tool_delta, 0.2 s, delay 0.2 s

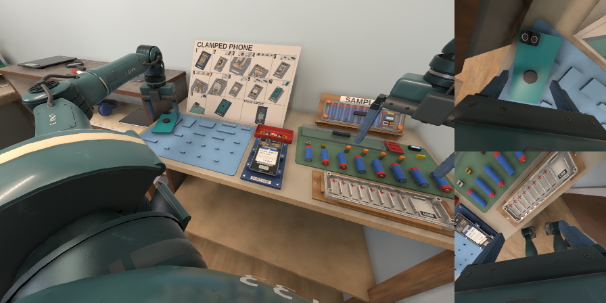R 309 205 244, 0 100 0, 67 0 -74, 110. L -245 336 620, 0 100 1, 100 0 -1, 84. Base. Head 48 40. Camera 380, 0 64 77, 100 0 0

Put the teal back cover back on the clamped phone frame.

R500500500 L498500518 B500500500
